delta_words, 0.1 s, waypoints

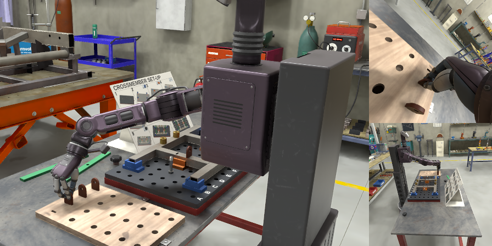R -320 558 1025, 0 100 0, -54 0 -84, 1, tips 12 31 105, 20 44 106, 5 46 105, -8 34 54, -18 33 48. Base. Camera 588, 1 31 95, 100 -3 0

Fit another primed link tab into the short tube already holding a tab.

R up 32 tipaway 0 close 1t502518493i499494497m499496498r500500496l501500496 B499500500
